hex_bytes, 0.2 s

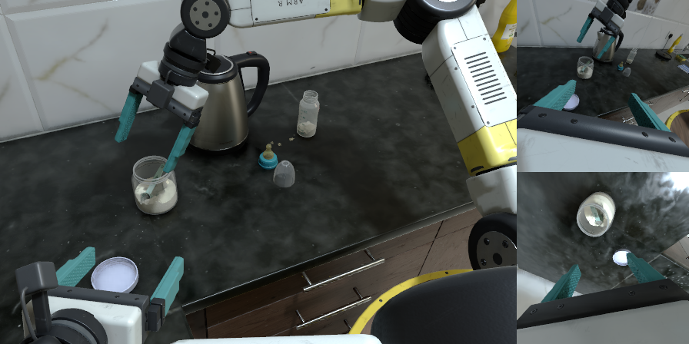R -180 523 626, -41 88 -23, 86 29 -43, 92. L -144 481 351, 12 42 90, 99 -2 -12, 104. Camera 712, 2 67 74, 100 -3 0

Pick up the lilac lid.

6C288978496B5E66CF17071D68C9EC8266228030DF
